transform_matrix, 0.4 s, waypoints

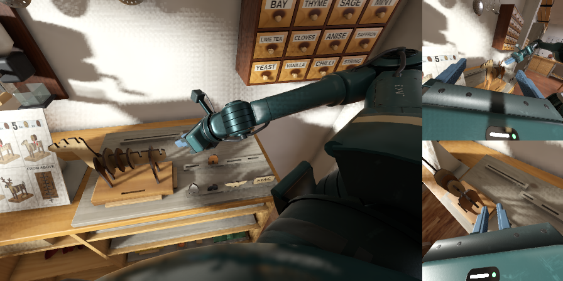R 434 -231 183, 71 26 -65, 35 -94 0, 20. L 539 213 280, 12 -99 10, -99 -12 1, 110. Base. Head -40 44. Camera 93 -53 541, 56 -46 -69, -64 -77 0
right matrix: 0.611 0.346 0.712 0.434 0.225 -0.938 0.263 -0.231 0.759 -0.001 -0.651 0.183; gripper: 0.020
left matrix: -0.007 -0.993 0.116 0.539 0.103 -0.116 -0.988 0.213 0.995 0.005 0.103 0.280; gripper: 0.110
base: 0.000 0.000 0.000
head: -0.694 0.761

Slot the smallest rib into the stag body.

right matrix: 0.430 0.741 0.516 0.409 0.480 -0.672 0.564 -0.317 0.764 0.005 -0.645 0.136
left matrix: -0.007 -0.993 0.116 0.539 0.103 -0.116 -0.988 0.213 0.995 0.005 0.103 0.279
